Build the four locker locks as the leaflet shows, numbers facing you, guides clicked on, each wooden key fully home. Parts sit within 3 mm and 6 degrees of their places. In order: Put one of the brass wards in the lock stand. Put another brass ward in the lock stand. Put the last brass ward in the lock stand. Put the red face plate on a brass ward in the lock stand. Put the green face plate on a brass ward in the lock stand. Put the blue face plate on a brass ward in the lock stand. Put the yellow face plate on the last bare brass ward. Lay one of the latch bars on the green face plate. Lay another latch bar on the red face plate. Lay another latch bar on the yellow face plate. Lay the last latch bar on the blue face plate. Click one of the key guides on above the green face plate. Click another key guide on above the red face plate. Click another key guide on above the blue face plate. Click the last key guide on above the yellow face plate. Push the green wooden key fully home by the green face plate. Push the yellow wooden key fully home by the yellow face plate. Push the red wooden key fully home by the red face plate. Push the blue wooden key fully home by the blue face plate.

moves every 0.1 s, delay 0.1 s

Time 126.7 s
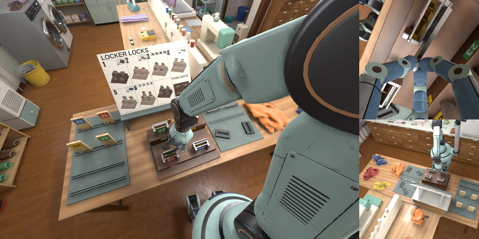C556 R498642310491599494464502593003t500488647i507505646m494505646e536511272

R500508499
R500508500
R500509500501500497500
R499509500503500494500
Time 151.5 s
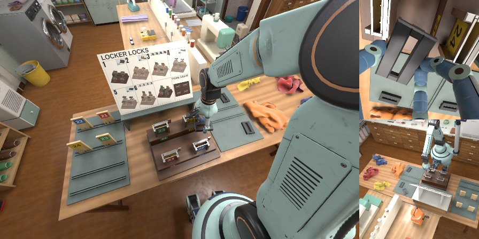C556 R524632337501600501490499600032t500447649i507506646m494506646e543511275

R449490499499492501500
R448492501500492501500
R447495503500492501500
R448498504499492501500
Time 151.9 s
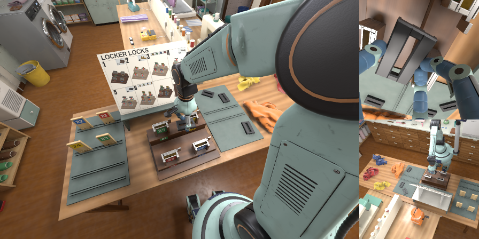C556 R502627336501600501479500598032t500447649i507506646m494506646e536512276

R449502506500492501500
R452506508500493501500
R463512506500494501500
R478514504500496501500
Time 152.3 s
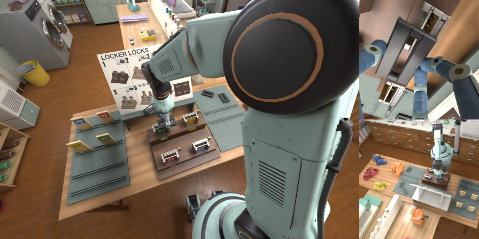C556 R479628338501600500467500595032t500447649i507506646m494506646e526518282

R490509502
hold
hold
hold
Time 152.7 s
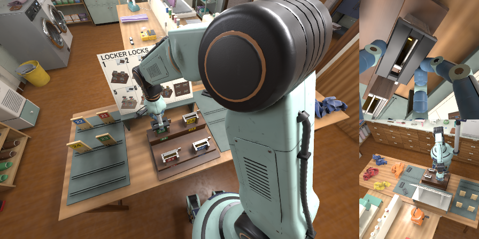C556 R473632339500600500464500593032t500447649i507506646m494506646e521521285

hold
R500505500501501501500
R501510500
R501510500501501501500
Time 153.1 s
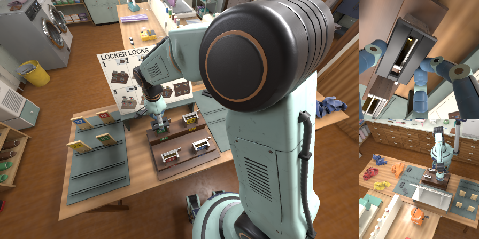C556 R473632339499600501465499594032t500447649i507506646m494506646e521521285

R500508500
R500506500
R500505500
R500504500
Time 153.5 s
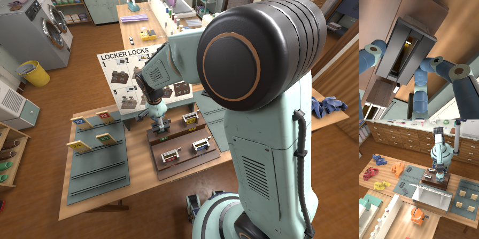C556 R473636339498600501466498594032t500446649i507506646m494506646e521522286

hold
R499500501
R499498501
R500498501
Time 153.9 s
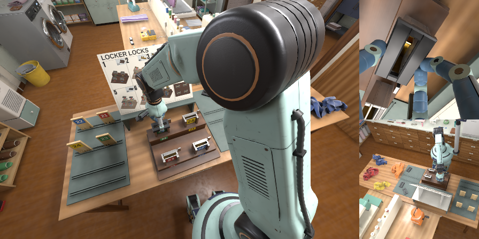C556 R473636339498600501466498594032t500446649i507506646m494506646e521522286

hold
hold
Rt500488499i503502500m496502500
hold
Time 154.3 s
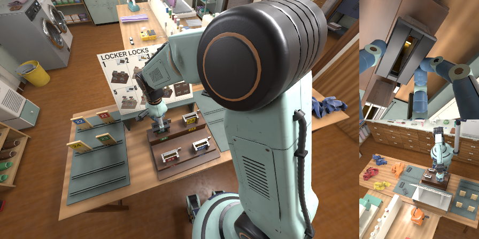C556 R473636339498600502466498594032t500446649i507506646m494506646e521522286

Rt500488498i504502500
Rt500488497i502501500m497502500
Rt500492499i500499501m499499501
Rt500496500
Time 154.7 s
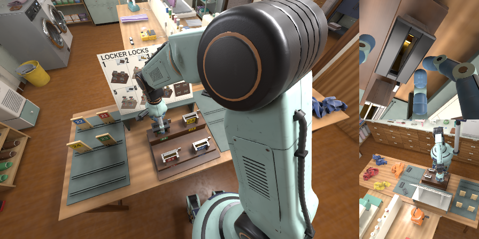C556 R473636340498600502466498594048t500430646i510508646m489508646e521522286

Rt500498500i500498500
Rm501499500
Rt500499500i500499500m501499500
Rt500501500
Rt500501500
hold
R500498500t500502500
R502489501500498499500
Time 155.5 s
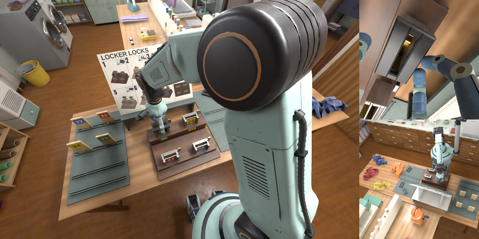C556 R473635340498600501466498594048t500428646i510506647m490507647e521522286

R508480503500496499500
R526481504500492500500
R544488504500486500500
R554494504500483500500
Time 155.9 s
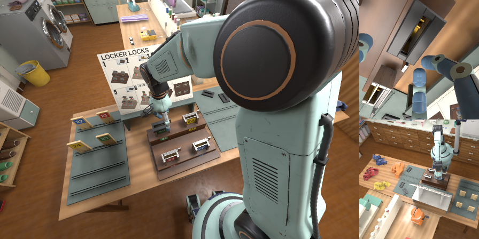C556 R481629341499600502457498590047t500429646i510506647m490506647e525519283

R555500504500482500500
R555503504499482499500
R555505505500483499500
R554507505500483499500
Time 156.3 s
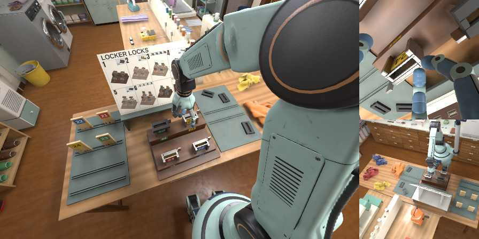C556 R505628343498600501434498575047t500429646i510506647m490506647e536514280

R555508505500483499500
R554510504500483499500
R555512504500482499500
R553513505500483499500
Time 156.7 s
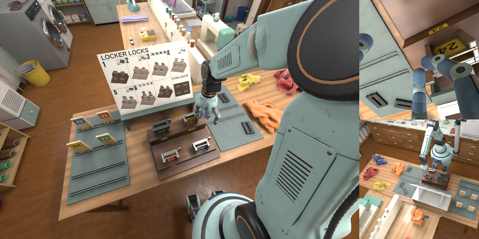C556 R529632345498600501417498555047t500429646i510506647m490506647e543513280

R553514505500483499500
R554517505500483499500
R553519504500483499500
R552520504501483499500
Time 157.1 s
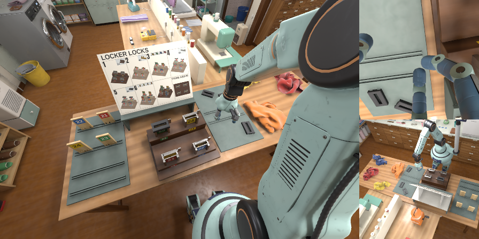C556 R553639347498600500405498531047t500429646i510506647m490506647e550515284

R551522505501483499500
R550525505500483499500
R548527505500484499500
R546529504501484498500
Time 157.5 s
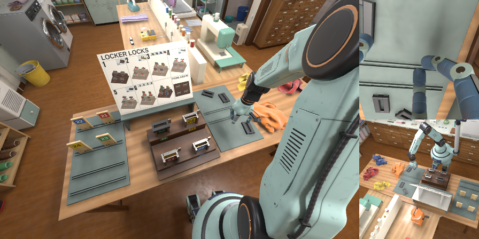C556 R578651350498600500400498503047t500429646i510506647m490506647e562523295

R543530504501485499500
R535528503500488499500
R524521502500492499500
R513512502501495499500
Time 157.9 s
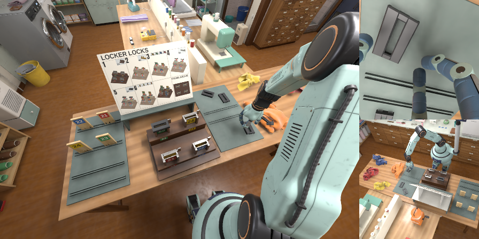C556 R593662351499600500401499484047t500429646i510506647m490506647e571531302

hold
hold
hold
R500509500500501500500t500498500
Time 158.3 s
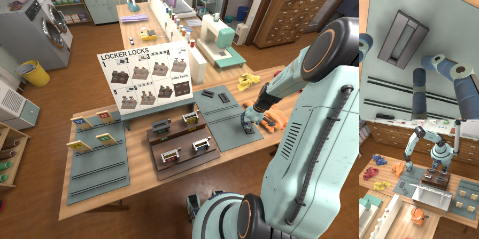C556 R594663351500600500401500483047t500429646i510506647m490506647e572531303

R500518500500502500500
R502521501
R504517501
R503510501
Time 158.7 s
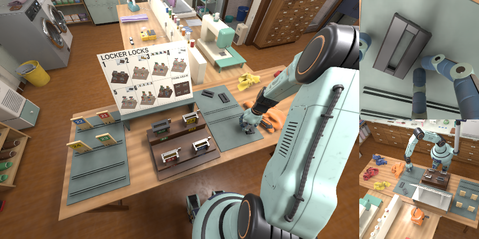C556 R595671351499600500401500484048t500427646i510506647m490506647e574536307

R501503500
hold
hold
Rt500510501i494496497m506496497
Rt500515502
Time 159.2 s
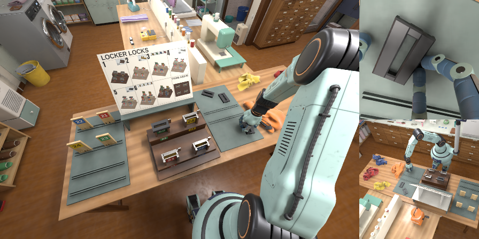C556 R596672351500600500401500484045t500430647i509505646m491506646e574537307

Rt500515502
Rt500515501
Rt500515500m503499499
Rt500515500i497498499
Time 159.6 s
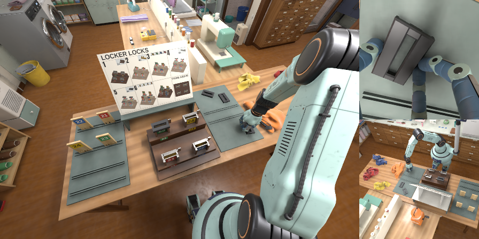C556 R596672351500600500401500485032t500443648i507504645m493504645e574537307

Rt500515499i494495497m505496498
Rt500515499i495493496m504493497
Rt500515499i495491495m504491496
Rm504490496
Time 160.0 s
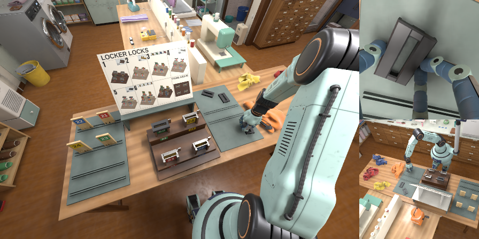C556 R596672351500600500401500485032t500446648i506506646m494506646e574537307

Ri496493497
Rm503493497
R499499500
R498491500500501500500
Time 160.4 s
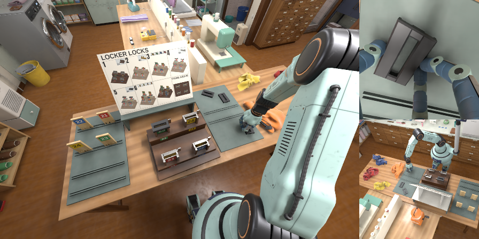C556 R596672351500600500401500485032t500446648i507506646m494506646e574537307

R495481498500503500500
R482473493500507500500
R469470488500512499500
R461471484499514499500
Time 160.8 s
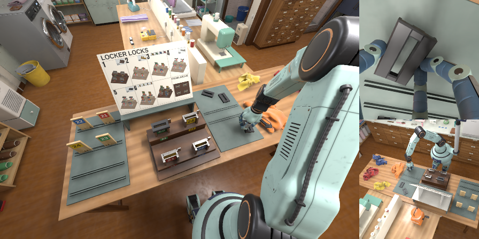C556 R590663349500600501400500493032t500446648i507506646m493506646e570531303

R456472482499516500500
R456475482499516501500
R455477482499516501500
R453478481500517501500
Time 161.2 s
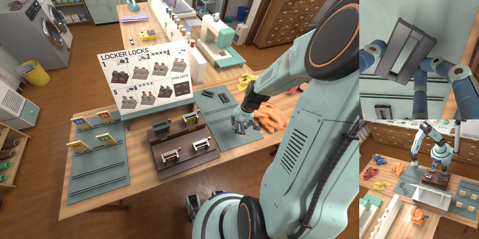C556 R571651341500600500401500517032t500446648i507506646m493506646e559520292

R453480481500517500500
R453482482499516500500
R452483482499516501500
R451485481499517501500
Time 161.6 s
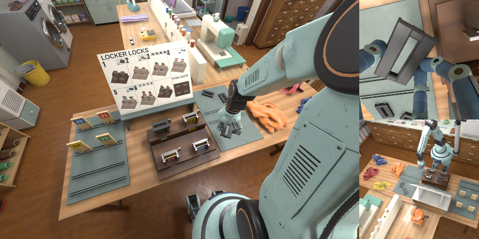C556 R550642333501600501409501541032t500446648i507506646m493506646e550512279

R450487480500518501500
R449489480500518501500
R450491480499517501500
R449495480499517501500
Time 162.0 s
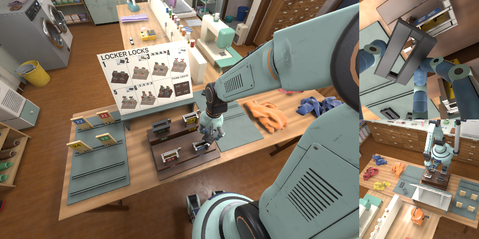C556 R528636324501600501423500564032t500446648i507506646m493506646e545509269

R448498480499517501500
R449502480499517501500
R449505481500518501500
R450511481500517501500
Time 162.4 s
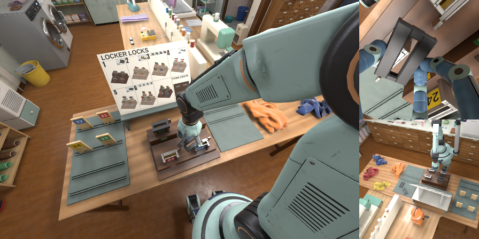C556 R506636315501600500442500582032t500446648i507506646m493506646e540508267

R454516482499516501500
R462517486499513501500
R473516490500509501500
R486510495500505501500
